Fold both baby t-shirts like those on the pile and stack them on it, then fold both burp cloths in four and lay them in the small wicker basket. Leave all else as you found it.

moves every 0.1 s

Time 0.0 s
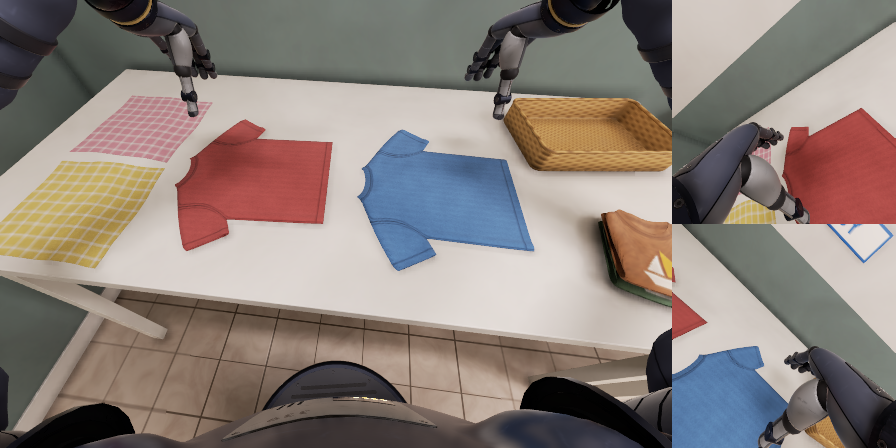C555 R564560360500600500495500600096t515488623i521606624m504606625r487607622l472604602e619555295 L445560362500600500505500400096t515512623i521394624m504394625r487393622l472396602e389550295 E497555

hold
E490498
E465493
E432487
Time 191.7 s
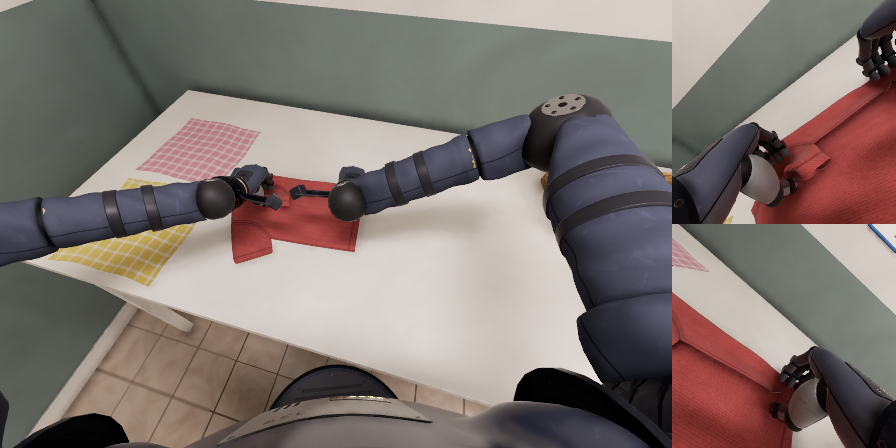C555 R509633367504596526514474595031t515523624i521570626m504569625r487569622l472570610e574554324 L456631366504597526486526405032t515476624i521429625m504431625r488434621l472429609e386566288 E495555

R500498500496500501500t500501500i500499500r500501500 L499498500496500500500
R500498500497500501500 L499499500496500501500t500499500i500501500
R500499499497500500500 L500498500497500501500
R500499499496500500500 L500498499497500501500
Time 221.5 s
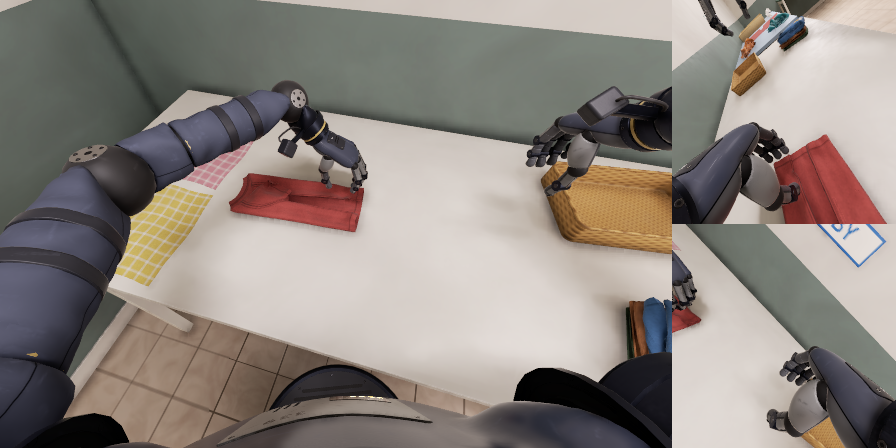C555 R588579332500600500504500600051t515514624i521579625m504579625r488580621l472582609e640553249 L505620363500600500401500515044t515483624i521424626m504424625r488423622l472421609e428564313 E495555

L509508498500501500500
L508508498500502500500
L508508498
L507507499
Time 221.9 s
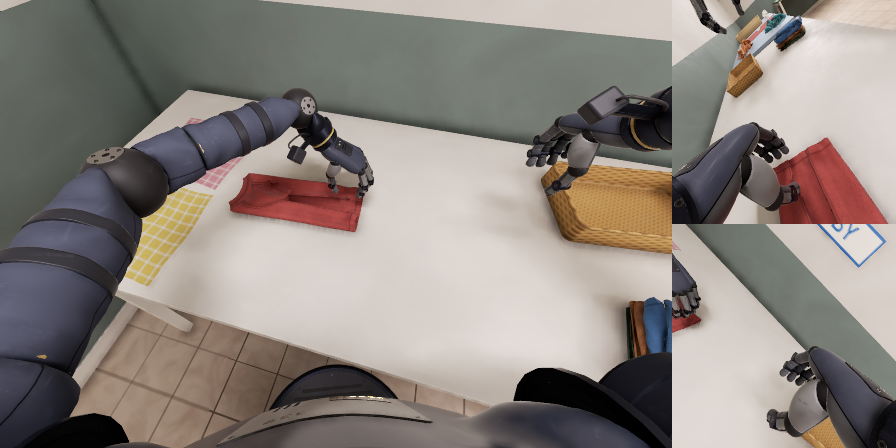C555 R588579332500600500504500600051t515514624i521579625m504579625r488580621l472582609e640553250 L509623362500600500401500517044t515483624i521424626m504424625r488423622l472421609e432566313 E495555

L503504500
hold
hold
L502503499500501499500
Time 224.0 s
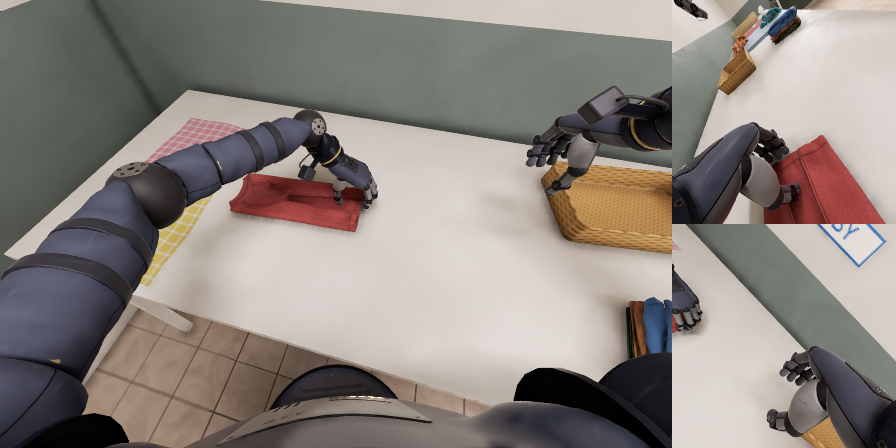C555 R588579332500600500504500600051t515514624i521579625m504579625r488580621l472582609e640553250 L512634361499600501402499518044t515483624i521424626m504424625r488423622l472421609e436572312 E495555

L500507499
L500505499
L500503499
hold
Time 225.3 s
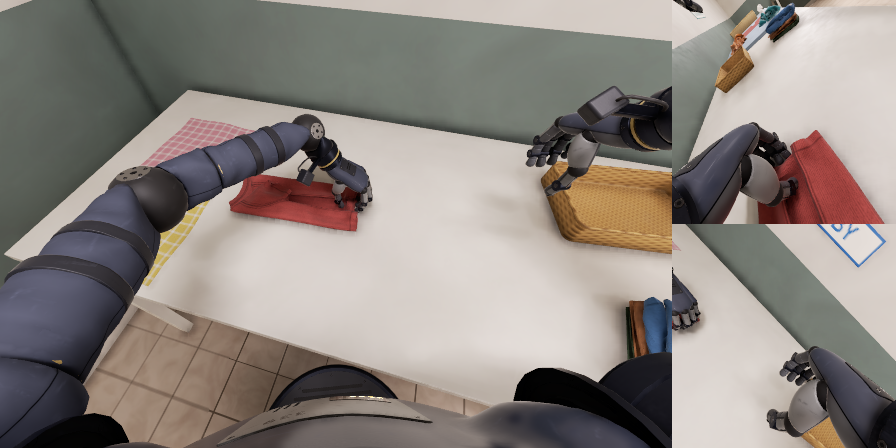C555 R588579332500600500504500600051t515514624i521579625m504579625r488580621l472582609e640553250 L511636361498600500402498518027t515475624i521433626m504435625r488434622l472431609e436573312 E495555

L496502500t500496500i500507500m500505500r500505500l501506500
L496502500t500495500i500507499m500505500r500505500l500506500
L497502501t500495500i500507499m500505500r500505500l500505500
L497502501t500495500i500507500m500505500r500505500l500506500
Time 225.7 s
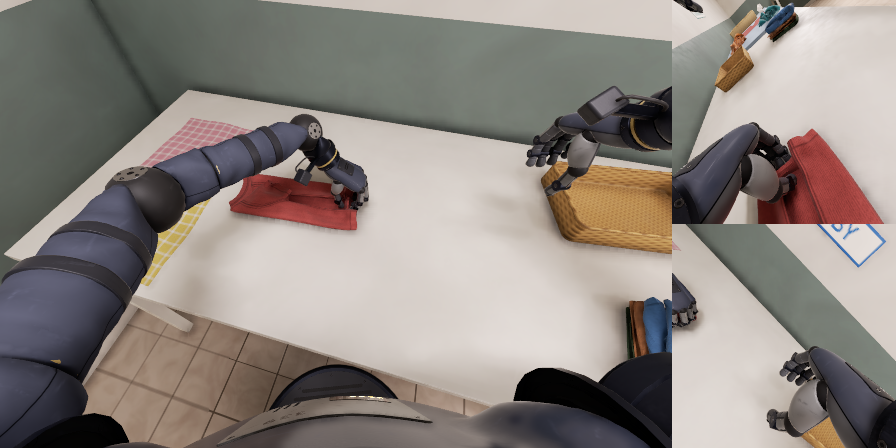C555 R588579332500600500504500600051t515514624i521579625m504579625r488580621l472582609e640553250 L509636361498600500402498518014t515470624i521441625m504441625r488440622l472439609e435573312 E495555

Lt500495500i500505500m500505500r500505500l500506500
L498502501t500495500i500506500m500505500r500505500l500506500
L497502501t500495500i500506499m500505500r500505500l500506500
Lt500494500i500506499m500505500r500505500l500506500
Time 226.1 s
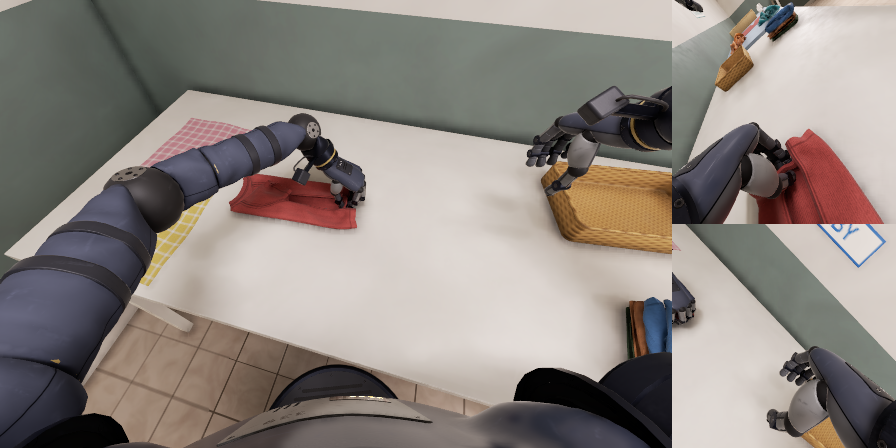C555 R588579332500600500504500600051t515514624i521579625m504579625r488580621l472582609e640553250 L508636361498600500402498518003t516465625i521448626m504447626r488446622l472446610e434573312 E495555

Lt500494500i500506499m500506500r500505500l500505500
Lt500497499i500503499m500502499r500505500
Lt501483494i499510496m500506497
Lt503470488i498516493m501509495
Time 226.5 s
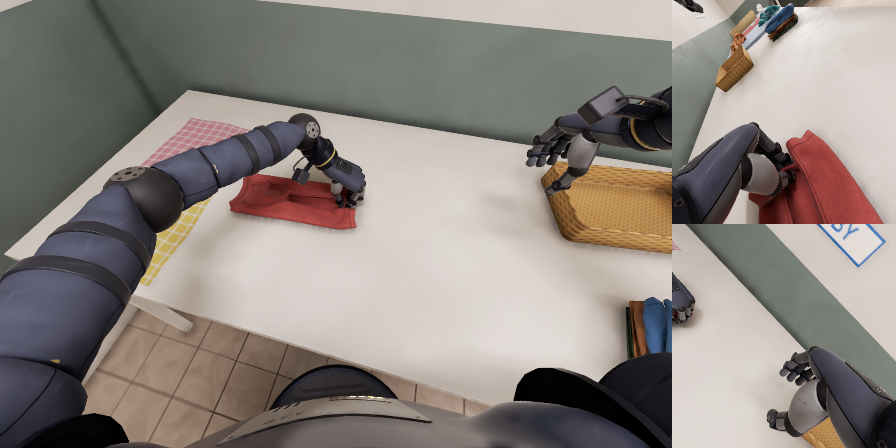C555 R588579332500600500504500600051t515514624i521579625m504579625r488580621l472582609e640553250 L509636361498600500402498518001t515465625i522450625m504449626r488452622l472451610e434573312 E495555

Lt504461481i497520490m501512494
hold
Li499521490
hold
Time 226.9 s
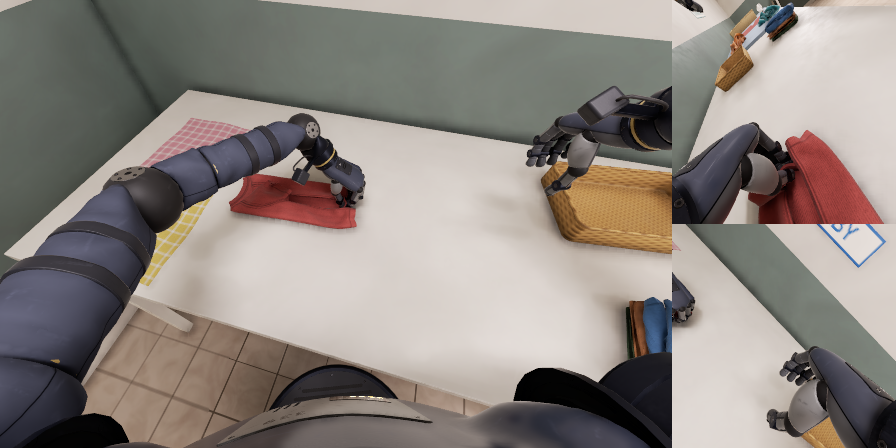C555 R588579332500600500504500600051t515514624i521579625m504579625r488580621l472582609e640553250 L508636361498600500402498518000t515463625i521448626m502451626r488453622l472451610e434573312 E495555

hold
L499502500
L499501500
L499494500500500499500e497495501
L497487501500500498500e493492501
L496482501499500497500e493494501
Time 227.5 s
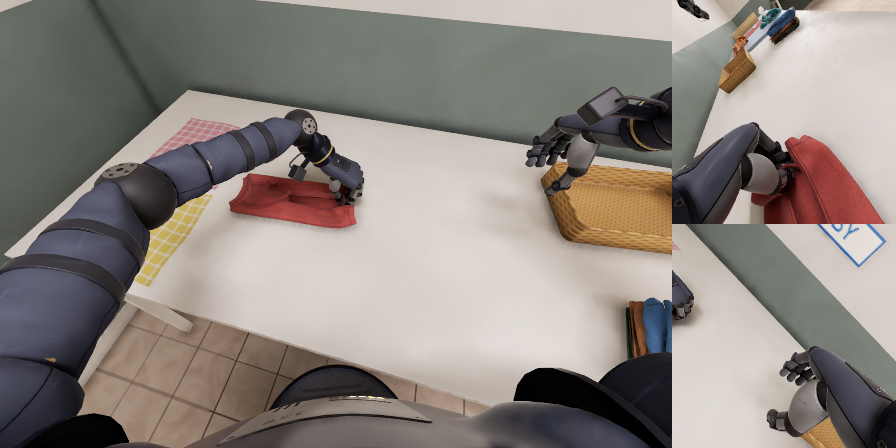C555 R588579332500600500504500600051t515514624i521579625m504579625r488580621l472582609e640553249 L507632361499600500402499518000t515462625i522448626m502451625r488453622l472451610e433571312 E495555

L495481501499500497500e491493500
L492482502500500497500
L490483502500500497500
L490482501499500497500
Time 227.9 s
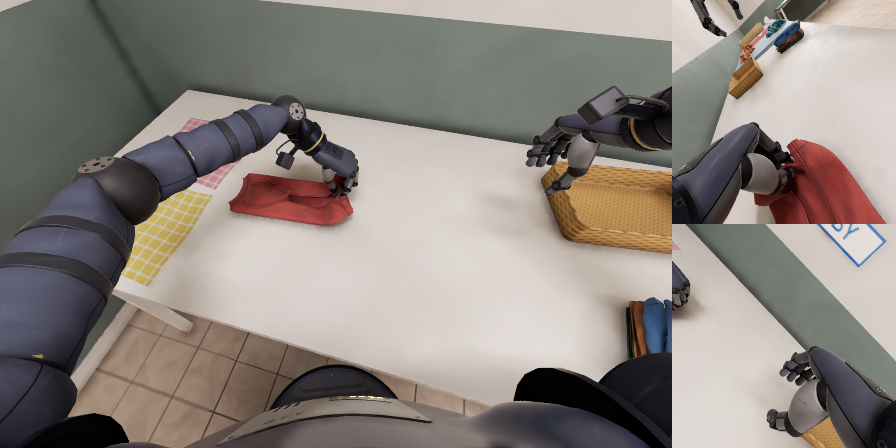C555 R588579332500600500504500600051t515514624i521579625m504579625r488580621l472582609e640553249 L504624362504600500402504518000t515462625i522448626m502451625r488453622l472451610e428569312 E495555

L488483502499500497500
L486484503499500497500
L485484503499500497500
L484485503499500497500
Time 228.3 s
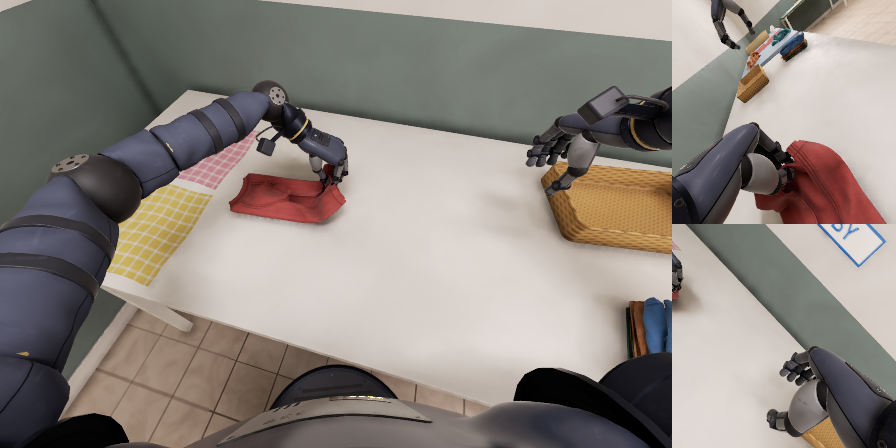C555 R588579332500600500504500600051t515514624i521579625m504579625r488580621l472582609e640553249 L498617363509600498402509518000t515462625i522448626m502451625r488453622l472451610e423567311 E495555

L483487503
L489492502500500499500
hold
hold
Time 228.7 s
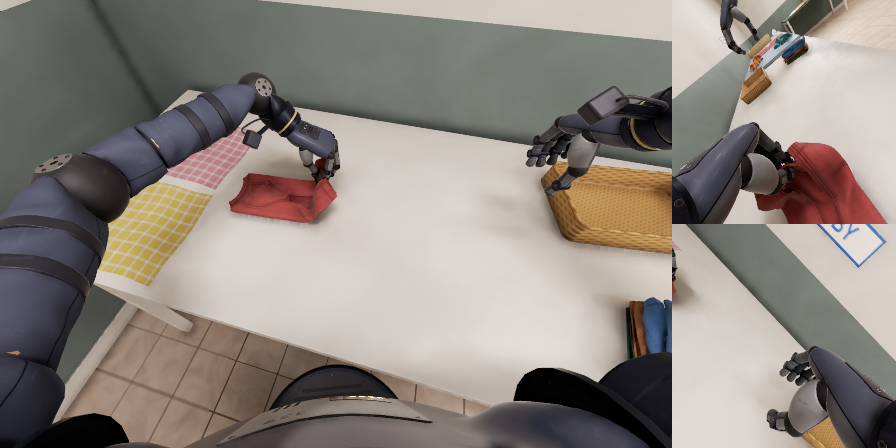C555 R588579332500600500504500600051t515514624i521579625m504579625r488580621l472582609e640553250 L494614364510599498402511518000t515462625i522448626m502451625r488453622l472451610e419566310 E495555

hold
hold
hold
L492495501500500499500
L483490503499500497500e490494498
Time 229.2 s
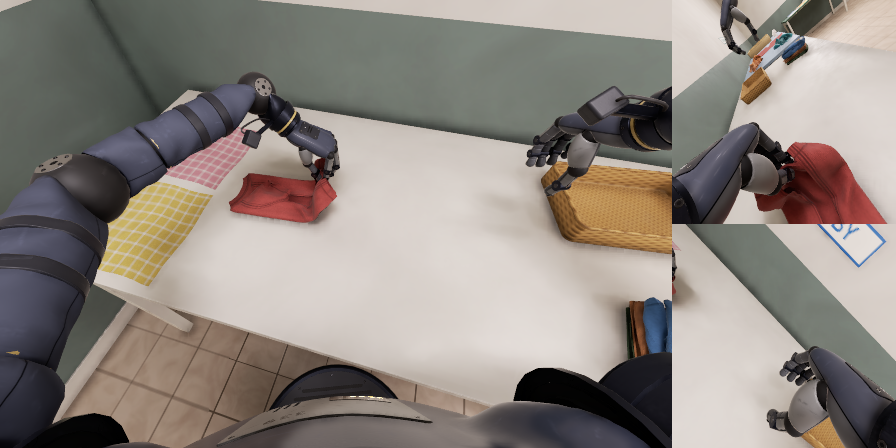C555 R588579332500600500504500600051t515514624i521579625m504579625r488580621l472582609e640553249 L493613364511599498402511518000t515462625i522448626m502451625r488453622l472451610e419566310 E495555

L479489504499500497500e488495496
L479490504500500497500e489499496
L478492504500500497500e489500496
L478493504499500497500e491499497
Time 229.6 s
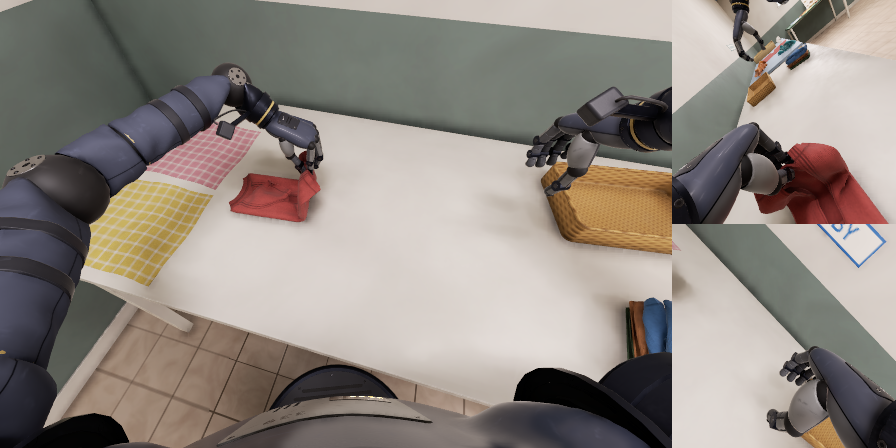C555 R588579332500600500504500600051t515514624i521579625m504579625r488580621l472582609e640553249 L484609366516599497403516518000t515462625i522448626m502451625r488453622l472451610e413564308 E495555

L478494504499500498500e492498497
L478494504499500498500e492498496
L477496505499500497500
L477497504
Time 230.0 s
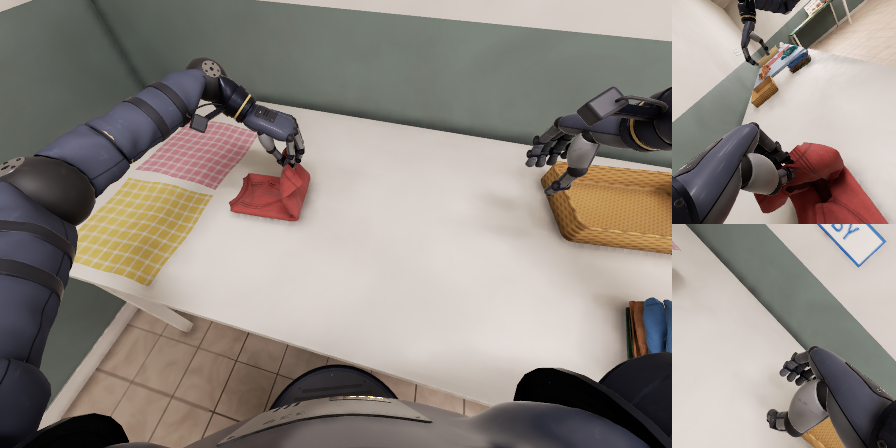C555 R588579332500600500504500600051t515514624i521579625m504579625r488580621l472582609e640553250 L474606368520598496404520518000t515462625i522448626m502451625r488453622l472451610e410564306 E495555

L478499504500500498500
L478500504500500497500
L478502504499500497500
L479503504499500498500
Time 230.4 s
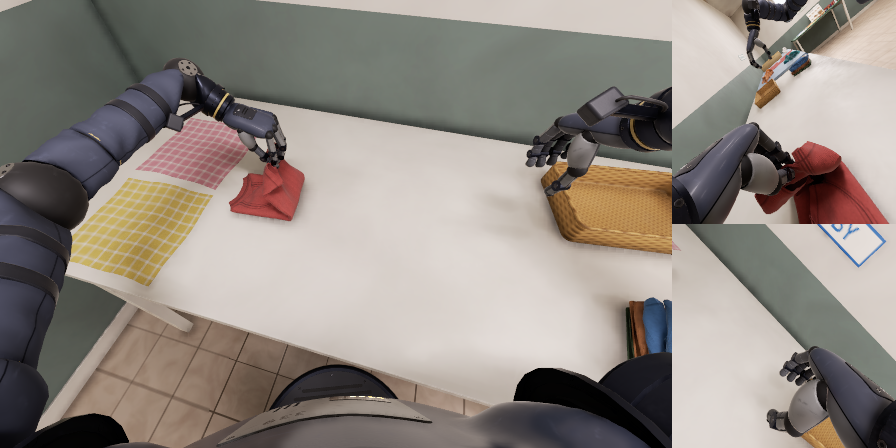C555 R588579332500600500504500600051t515514624i521579625m504579625r488580621l472582609e640553250 L464606370524597496405524517000t515462625i522448626m502451625r488453622l472451610e408565305 E495555

L480504504499500498500
L481505504499500497500
L482507503500500497500
L482508503500500498500
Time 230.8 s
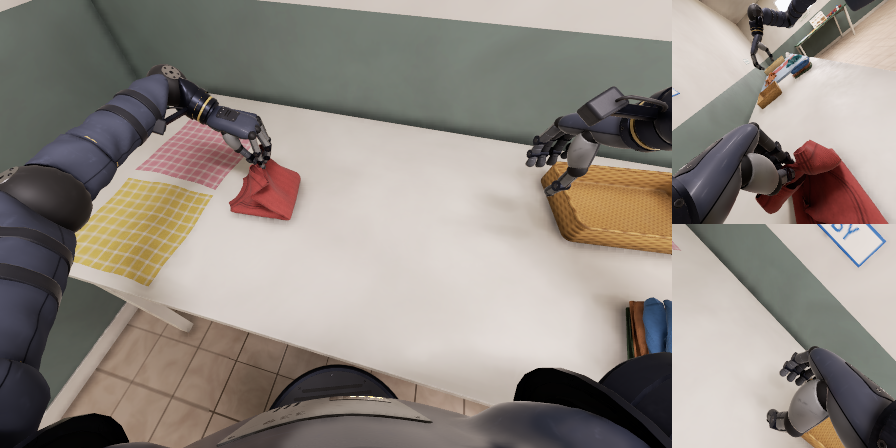C555 R588579332500600500504500600051t515514624i521579625m504579625r488580621l472582609e640553249 L456609371528596495406529517000t515462625i522448626m502451625r488453622l472451610e408566305 E495555

L482508503499500498500
L484509503499500497500
L486511503t504465483
L488511502500500498500
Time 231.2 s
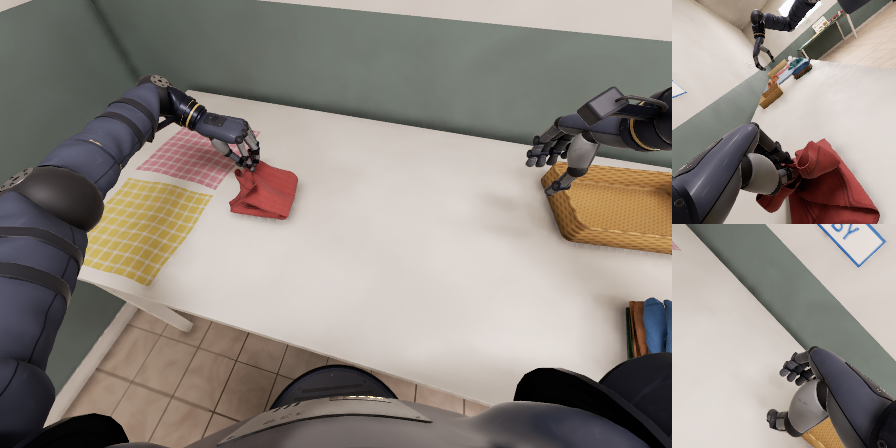C555 R588579332500600500504500600051t515514624i521579625m504579625r488580621l472582609e640553249 L449613373532595494407532517000t515462625i522448626m502451625r488453622l472451610e411568306 E495555

L493507501
hold
L500500500
hold
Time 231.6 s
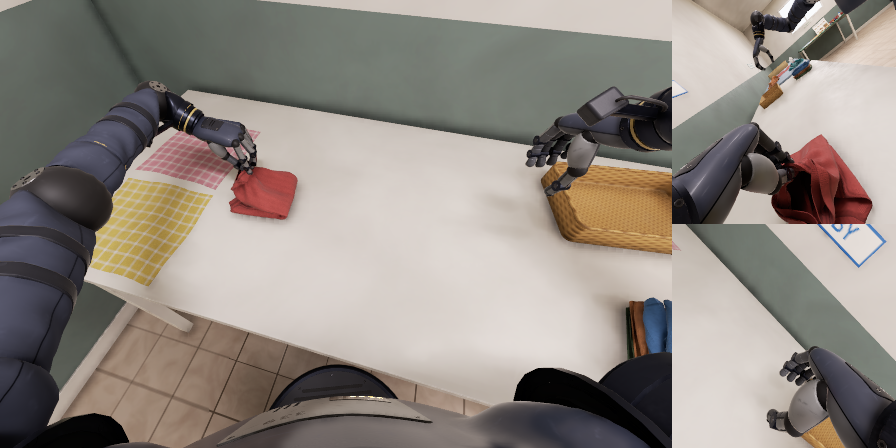C555 R588579332500600500504500600051t515514624i521579625m504579625r488580621l472582609e640553249 L447615373533594494407534517000t515462625i522448626m502451626r488453622l472451610e413568307 E495555

Lt504465482
hold
hold
hold
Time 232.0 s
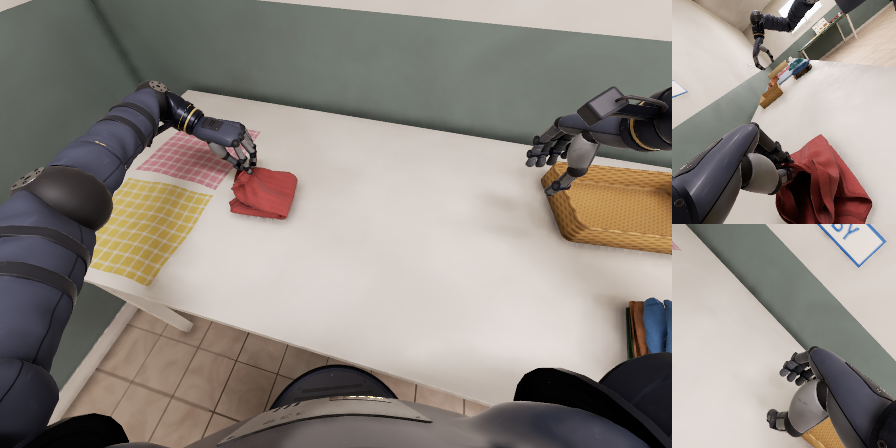C555 R588579332500600500504500600051t515514624i521579625m504579625r488580621l472582609e640553249 L447615373533594494407533517000t515462625i522448626m502451626r488453622l472451610e413568307 E495555

hold
hold
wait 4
L499502501
L497504501
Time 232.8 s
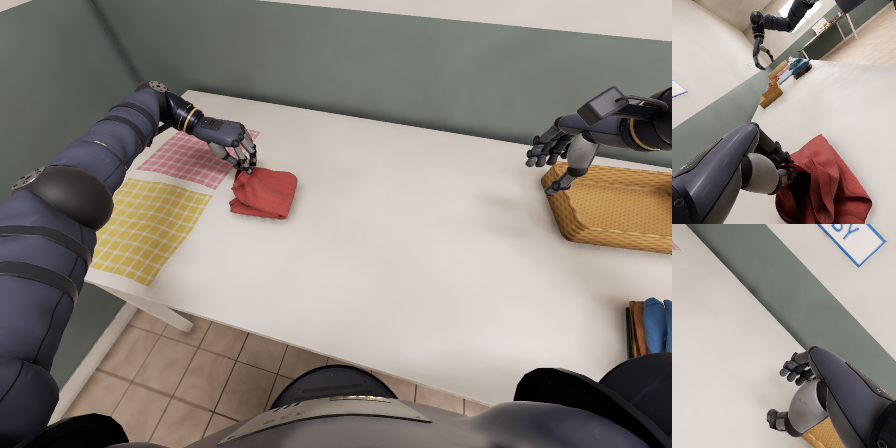C555 R588579332500600500504500600051t515514624i521579625m504579625r488580621l472582609e640553250 L447615373533594494407533517000t515462625i522448626m502451626r488453622l472451610e414568307 E495555

L496506501
L495507501500501499500
L495508501
L496509500500500500500e524497508
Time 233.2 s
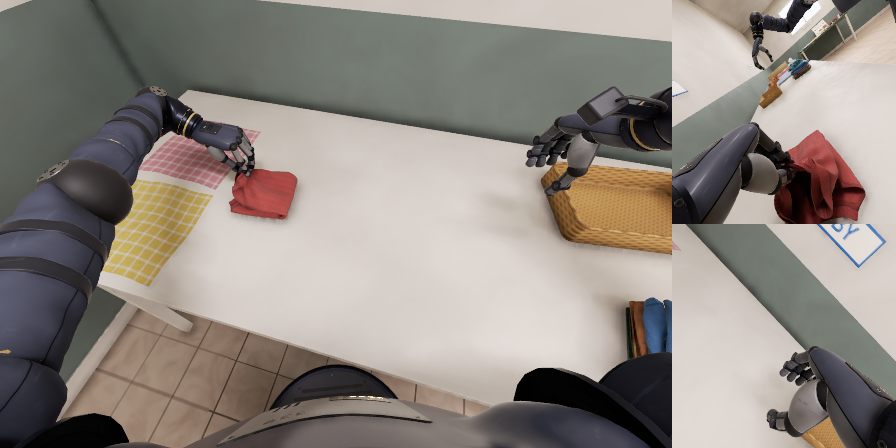C555 R588579332500600500504500600051t515514624i521579625m504579625r488580621l472582609e640553249 L445618374534594494408534518000t515462625i522448626m502451626r488453622l472451610e421567310 E495555

Le515498505
hold
hold
L500500499
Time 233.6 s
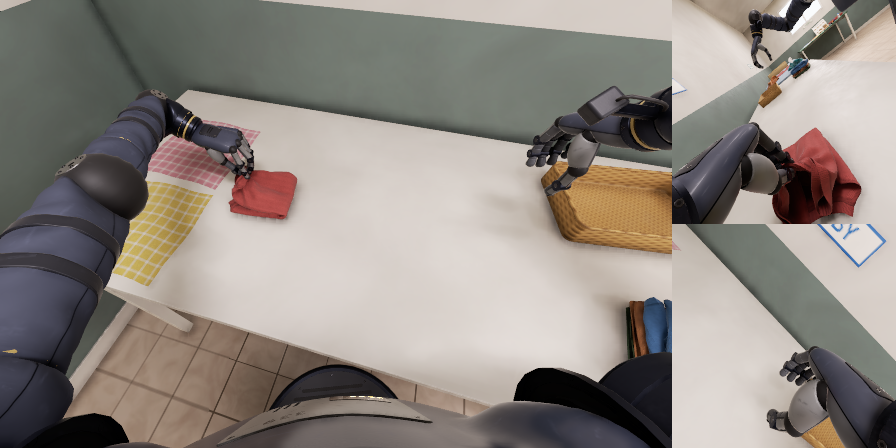C555 R588579332500600500504500600051t515514624i521579625m504579625r488580621l472582609e640553250 L444619373534594494408534517000t515462625i522448626m502451626r488453622l472451610e425567311 E495555

hold
hold
L500500500
hold
hold
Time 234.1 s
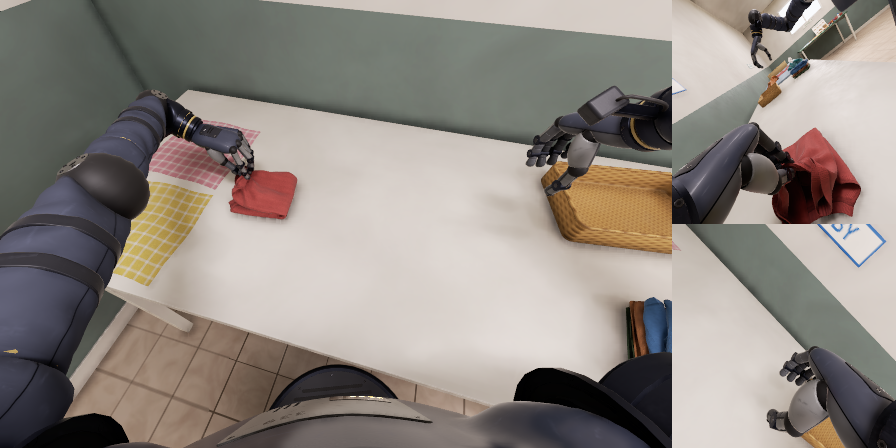C555 R588579332500600500504500600051t515514624i521579625m504579625r488580621l472582609e640553250 L444620373534594494408534517000t515462625i522448626m502451626r488453622l472451610e425567311 E495555

L499499501500500502500t504466483i497522490m503509495e484502494
L500498500500500504500t503477489i498513494m502502497r499494501l499495501e471504489
L499499498501500504500t500499498i499495499m501489500r499483502l498485501e473502491
L499498500502500504500t499515500i499484500m500484500r500482500l500478500
